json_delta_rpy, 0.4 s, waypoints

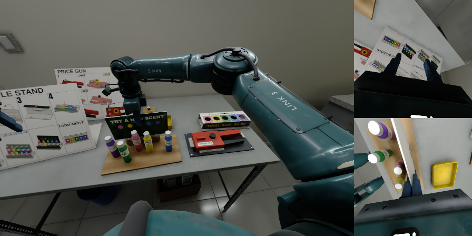R 516 32 1005, 0 0 -100, 100 -8 0, 2. L 456 385 1090, 32 12 -94, -36 93 0, 60. Base. Head -15 38. Camera 112 -23 1319, 76 -21 -62, -26 -97 0

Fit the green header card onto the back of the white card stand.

{"right": {"position": {"x": 0.0, "y": -3.9, "z": 56.2}, "rotation": {"roll": 0.0, "pitch": -0.3, "yaw": -0.3}, "grip": 0.00}, "left": {"position": {"x": 0.2, "y": -0.3, "z": 0.1}}, "base": {"forward": 0.1, "left": -0.2, "turn_left": 0.0}}
